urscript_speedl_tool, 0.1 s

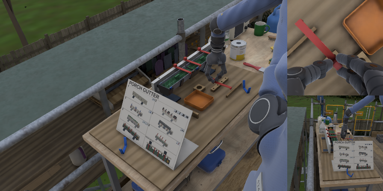R 307 941 1320, -5 100 -3, -100 -5 1, 5, tips 0 -16 175, 15 11 177, -15 14 178. Base. Camera 1050, -8 61 79, 99 13 0

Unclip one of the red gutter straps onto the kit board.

speedl(in_tool([-0.003, -0.001, 0.102, 0.00, 0.00, 0.00]), a=5)
rq_move(255)
set_thumb([0.000, 0.021, -0.020])
set_index([0.000, -0.011, -0.010])
set_middle([0.000, -0.010, -0.010])
set_base([0.000, 0.000, 0.00])
